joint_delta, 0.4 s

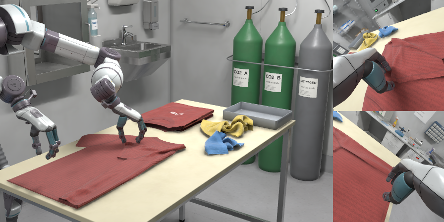R joints 109 54 -101 118 44 -62 73, 703 -174 124, 1 0 -100, 100 9 1, 40, tips 21 28 153, 30 88 154, 6 88 154. L joints 78 52 -72 109 30 -93 100, 708 299 32, -1 0 -100, -70 -72 1, 41, tips 21 -27 153, 30 -89 155, 6 -88 154. Torso joints 471. Base. Camera 1993 -1205 764, -56 77 -29, 81 59 0

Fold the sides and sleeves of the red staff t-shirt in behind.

R501518487527486491520500t500500500i500500500m500500500 L500540483553496552455501t500500500i500500500m500500500 B500500500
